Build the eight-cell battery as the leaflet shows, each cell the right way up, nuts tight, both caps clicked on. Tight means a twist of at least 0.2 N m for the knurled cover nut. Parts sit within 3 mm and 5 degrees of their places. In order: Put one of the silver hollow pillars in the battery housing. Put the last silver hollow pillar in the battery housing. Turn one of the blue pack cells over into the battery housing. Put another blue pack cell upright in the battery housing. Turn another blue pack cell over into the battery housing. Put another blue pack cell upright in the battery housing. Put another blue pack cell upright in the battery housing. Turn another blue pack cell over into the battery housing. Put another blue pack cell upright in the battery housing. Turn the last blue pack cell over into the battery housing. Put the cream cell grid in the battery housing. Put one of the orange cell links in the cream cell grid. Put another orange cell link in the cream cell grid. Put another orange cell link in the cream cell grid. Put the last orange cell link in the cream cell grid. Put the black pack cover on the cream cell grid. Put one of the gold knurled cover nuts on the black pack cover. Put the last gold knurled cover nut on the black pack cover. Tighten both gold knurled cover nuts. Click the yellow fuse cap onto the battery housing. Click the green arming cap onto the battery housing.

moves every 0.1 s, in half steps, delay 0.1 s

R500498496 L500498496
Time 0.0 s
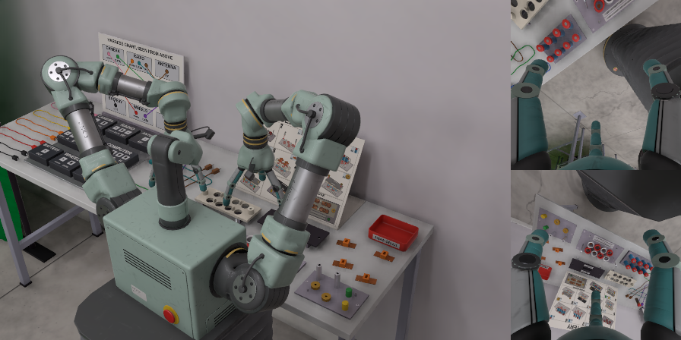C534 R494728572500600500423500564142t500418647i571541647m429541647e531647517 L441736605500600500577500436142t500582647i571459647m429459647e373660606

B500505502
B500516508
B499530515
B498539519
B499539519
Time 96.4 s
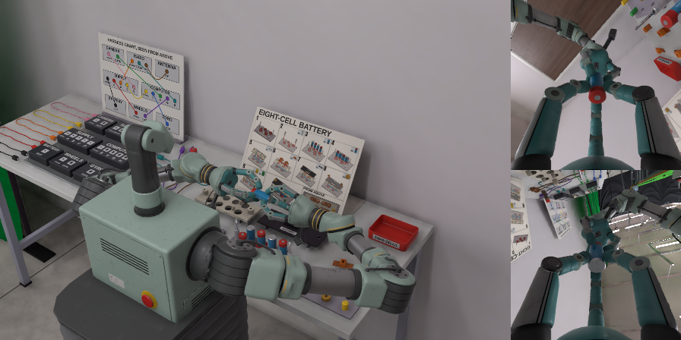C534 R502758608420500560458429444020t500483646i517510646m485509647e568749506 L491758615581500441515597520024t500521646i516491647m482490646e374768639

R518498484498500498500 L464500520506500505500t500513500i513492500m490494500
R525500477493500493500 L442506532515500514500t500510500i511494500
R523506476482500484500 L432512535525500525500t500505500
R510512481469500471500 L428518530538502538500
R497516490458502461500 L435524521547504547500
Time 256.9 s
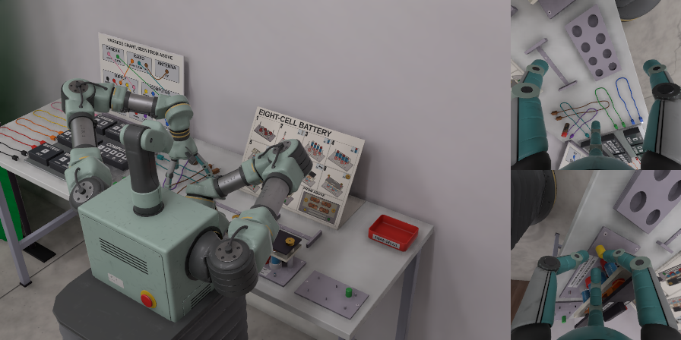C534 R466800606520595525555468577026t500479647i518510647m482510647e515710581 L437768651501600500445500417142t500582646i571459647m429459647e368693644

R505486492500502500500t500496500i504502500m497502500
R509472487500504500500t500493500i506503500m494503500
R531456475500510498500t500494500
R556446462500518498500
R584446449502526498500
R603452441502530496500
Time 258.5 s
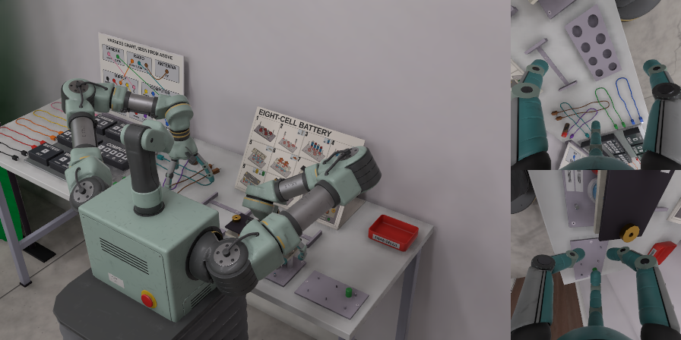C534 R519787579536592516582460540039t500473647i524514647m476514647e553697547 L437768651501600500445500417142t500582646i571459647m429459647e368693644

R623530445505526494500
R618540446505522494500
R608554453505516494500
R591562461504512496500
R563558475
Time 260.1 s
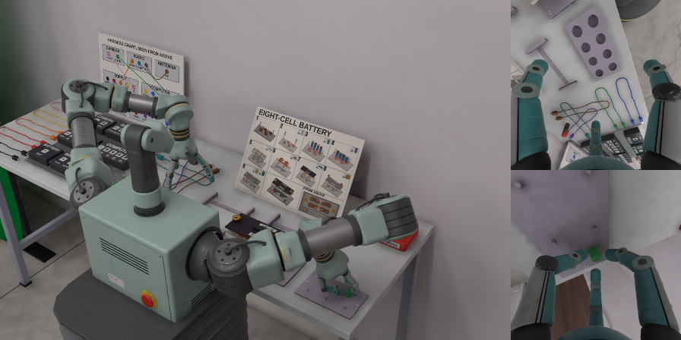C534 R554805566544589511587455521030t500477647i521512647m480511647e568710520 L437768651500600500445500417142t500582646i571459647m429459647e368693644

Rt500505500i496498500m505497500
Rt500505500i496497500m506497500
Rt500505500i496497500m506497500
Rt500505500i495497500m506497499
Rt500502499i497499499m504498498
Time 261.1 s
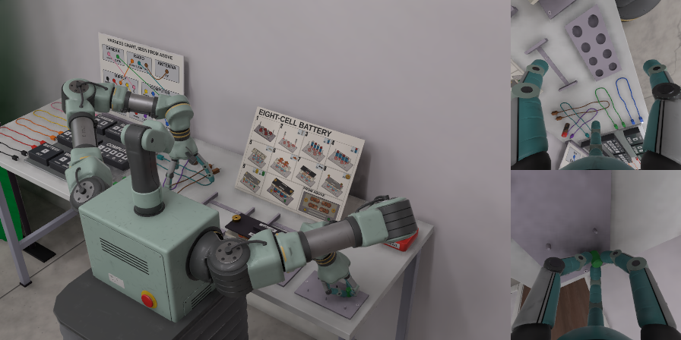C534 R555808566544589511586454522014t500485646i515508646m488506647e568712521 L437768651500600500445500417142t500582646i571459647m429459647e368693644

R496474498i494497497m507497496e504502484
R483458494500494502500e505496476
R465448488498490504500
R441450490495478510500
R420458493493470513500
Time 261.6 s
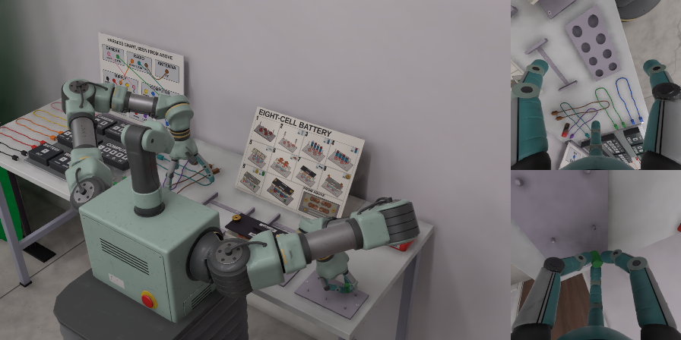C534 R552802566543590512586456525014t500485646i515508646m488507646e569710518 L437768651500600500445500417142t500582646i571459647m429459647e368694644

R409470502492464517500
R407480508490460519500
R404488514490458517500
R401492520492458515500
R397498525493456511500
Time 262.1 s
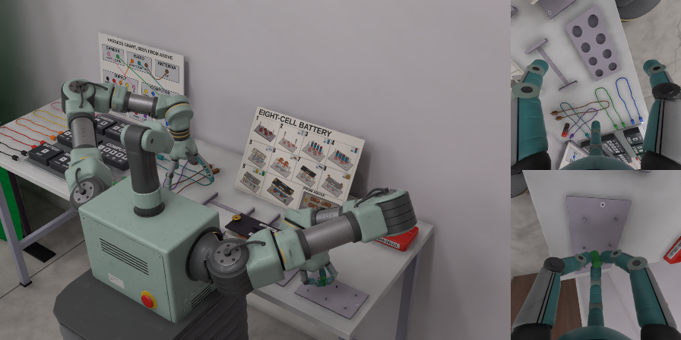C534 R535797567530594515582466547014t500485646i515508646m488507646e567707522 L437768651500600500445500417142t500582646i571459647m429459647e368694644

R394502531495456510500
R393508541497456506500
R394512551502458500500
R407520562511464495500
R424524568515474490500
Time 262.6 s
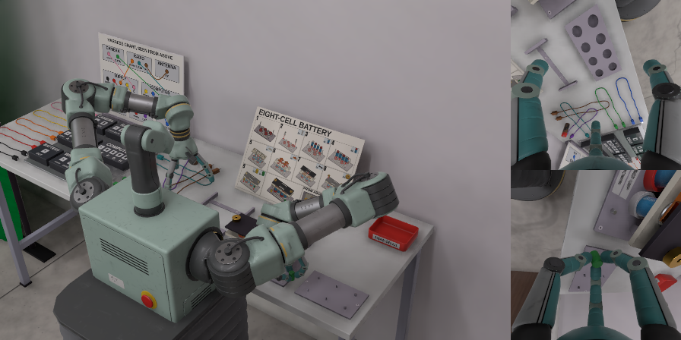C534 R514798574520596520565472571014t500485646i515508646m488507646e559707541 L437768651500600500445500417142t500582646i571459647m429459647e368694644

R453524559515484492500
R477518546511492493500
R493510525
R499504510504500498500
hold
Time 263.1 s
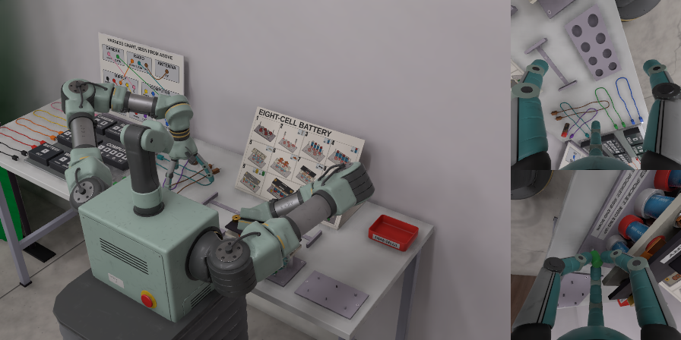C534 R504803586522593529554463576014t500485646i515508646m488507646e550712556 L437768651501600500445500417142t500582646i571459647m429459647e368694644

hold
hold
hold
hold
R500500496500500502500i493498497m506496497
R502500496500500504500
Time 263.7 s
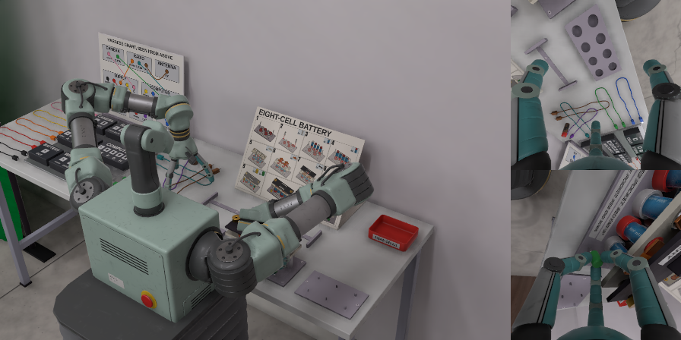C534 R504803587522593530554463575014t500485646i515508646m488507646e550712556 L437768651501600500445500417142t500582646i571459647m429459647e368694644

R502502496
R502502496498500504500
R500506496
R500510496
R500512496500500502500
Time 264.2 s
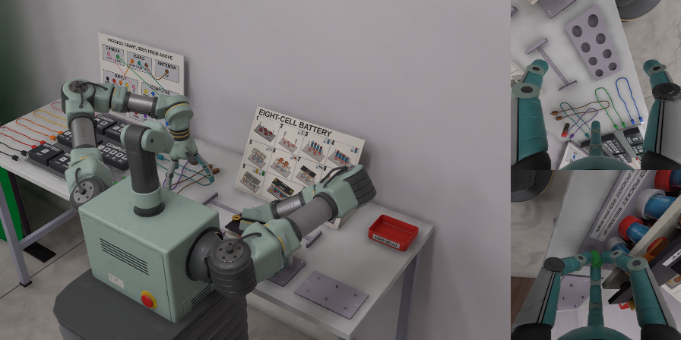C534 R504804586520594529555465576014t500485646i515508646m488506647e551713555 L437768651501600500445500417142t500582646i571459647m429459647e368694644

R500512496
R500508496
hold
R500500498
hold
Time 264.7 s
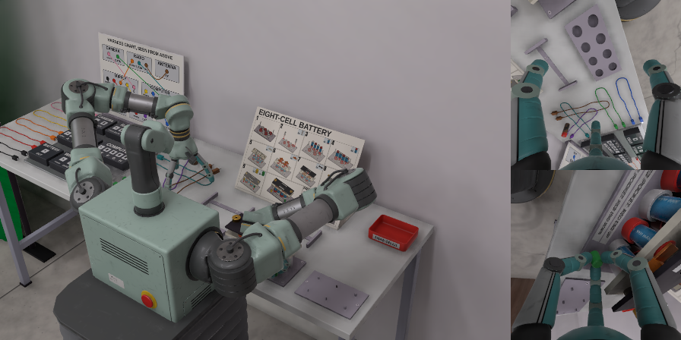C534 R504806586519594529555465576014t500485646i515509646m488506647e551715554 L437768651500600500445500417142t500582646i571459647m429459647e368694644

hold
R500502498t500510495i487493494m513493493
R500506498t500517490i479488487m521489486
R500510498t500520488i475486483m526486482
R500512496
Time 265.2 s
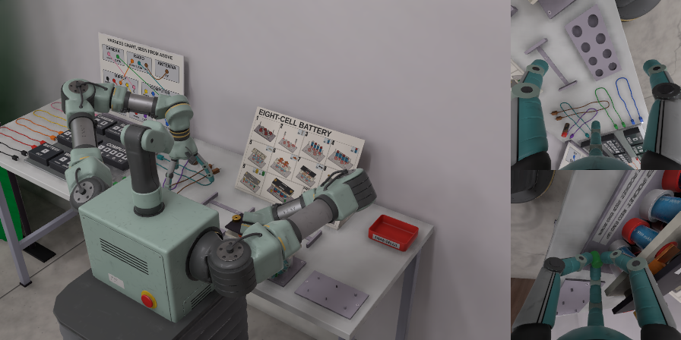C534 R504807586519594529555465576013t500487645i514508646m488506646e551715555 L437768651501600500445500417142t500582646i571459647m429459647e368694644

R500512496
R500512496
Ri476486483
hold
R500502498
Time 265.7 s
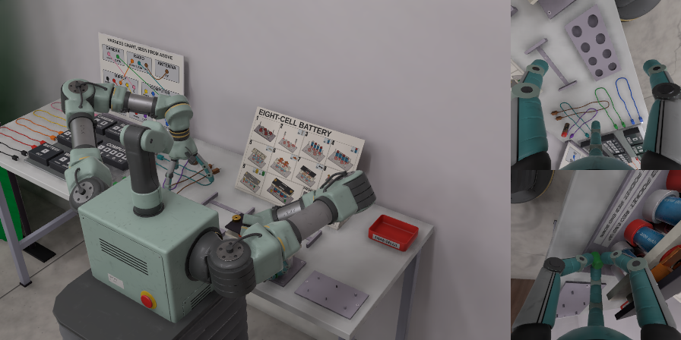C534 R504808586519594529555465575012t500488645i513508645m489507646e551717555 L437768651501600500445500417142t500582646i571459647m429459647e368694644

R500498498
R500492498
R500488498
hold
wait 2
R500494498t500514493i481490489m520490488
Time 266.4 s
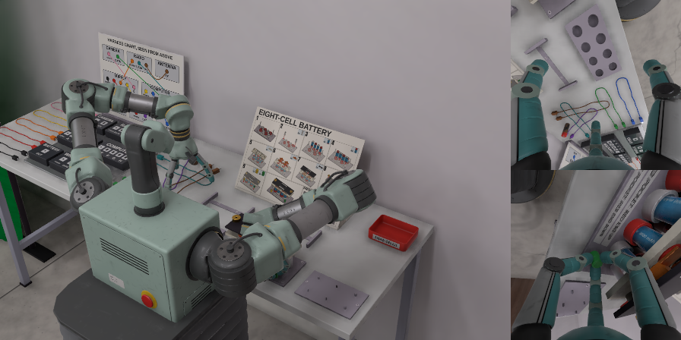C534 R504808586519594529555466576012t500487645i514507645m488506646e551716555 L437768651500600500445500417142t500582646i571459647m429459647e368694644

R500498498t500505498i493496497m507497497
Rt500499500i501500500m499500500
R498498496t500498500i502501500m498501500
R497492492t500498499i503502499m497502499
R493484487t500498499
R488470479m498502500
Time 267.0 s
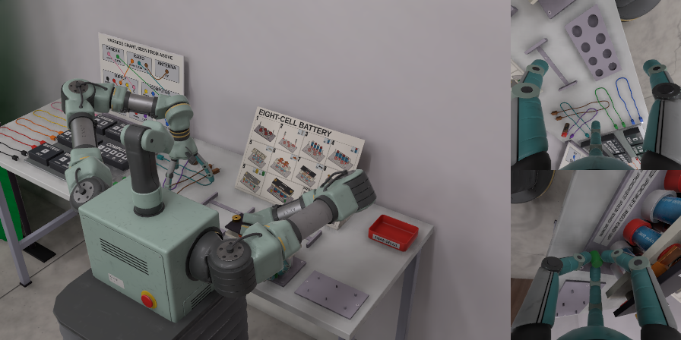C534 R504807586519594529555465576018t500483646i517509646m485507646e551716555 L437768651501600500445500417142t500582646i571459647m429459647e368694644

R485462474m499501500
R483462474t500498501i500501501m497502501
R486468478t500497501i500501501
R492480485m498502500
Ri500501501
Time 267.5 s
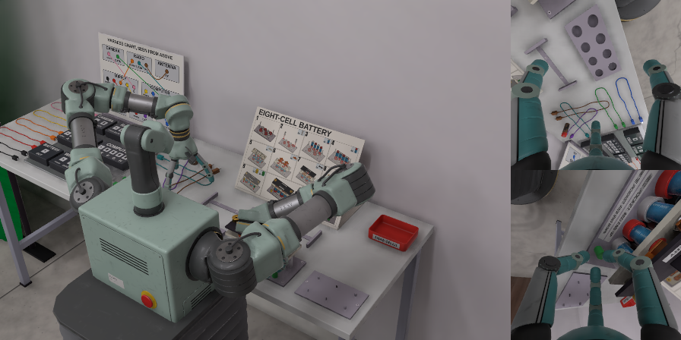C534 R501801582519594529555465576024t500480646i518510646m483509647e550712555 L437768651501600500445500417142t500582646i571459647m429459647e368694644

Rm499501500
hold
hold
R498488496498500502500t500491500i508504499m492505500
R497476494494498503500t500483500i515508499m485509500
R495452487487490505500t500476500i521512500m479512500
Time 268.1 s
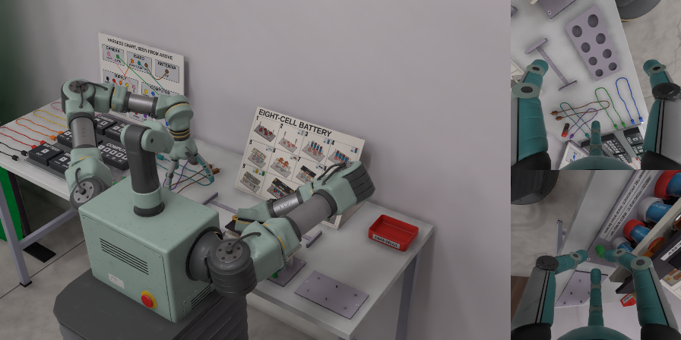C534 R501800581519594528556466576033t500475646i521512646m479512646e550711555 L437768651500600500445500417142t500582646i571459647m429459647e368694644

R494432483481484506500t500474500i524514500m476514500
R494414479479474506500t500473500i525514500m476514500
R494406477477470508500t500474500i525514500m475514500
R494406477477464508500t500473500i525514500m475514500
R496408479477462508500i518511499m481511499
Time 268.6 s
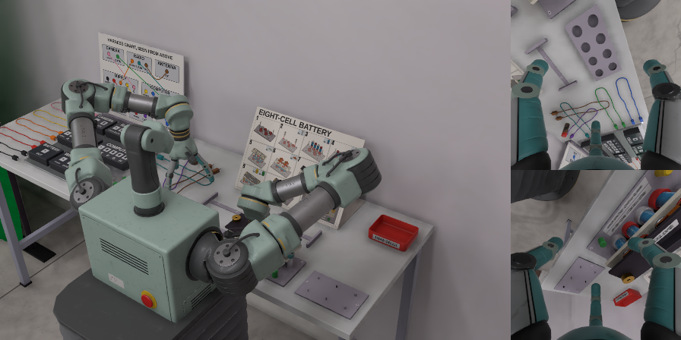C534 R500785578512598518545479587114t500435647i556532647m444532647e552698549 L437768651501600500445500417142t500582646i571459647m429459647e368694644

R496414481479462508500t500490500i511507499
R498420482479464510500t500495500
R498432482481466510500t500496499
R498446484481470510500t500498499
R498470486487478509500
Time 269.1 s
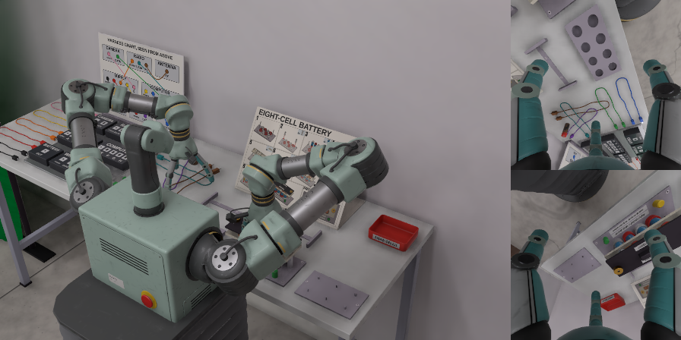C534 R499769574503600505522494597142t500418646i571542646m429541646e553685538 L437768651501600500445500417142t500582646i571459647m429459647e368694644

R499492490491486505500t500501500
R501504492
hold
hold
hold
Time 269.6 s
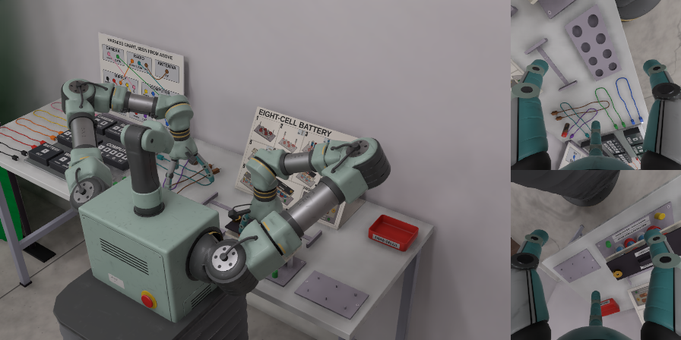C534 R499767573500600500514500599142t500418646i571541646m429541646e553684536 L437768651500600500445500417142t500582646i571459647m429459647e368694644

hold
hold
hold
hold
hold
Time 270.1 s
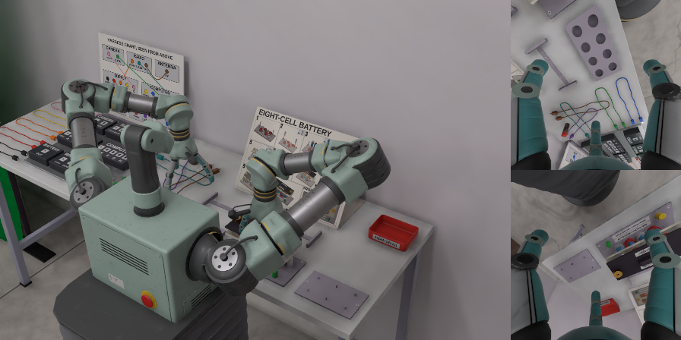C534 R499768573500600500514500599142t500418646i571541646m429541646e553684536 L437768651501600500445500417142t500582646i571459647m429459647e368694644

hold
hold
hold
hold
hold
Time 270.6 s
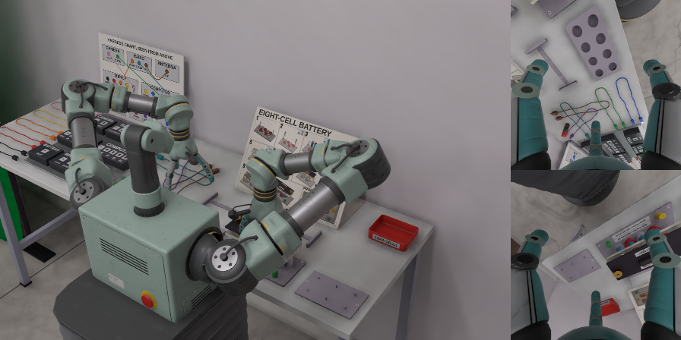C534 R499768573500600500514500599142t500418646i571541646m429541646e553684536 L437768651501600500445500417142t500582646i571459647m429459647e368694644

done
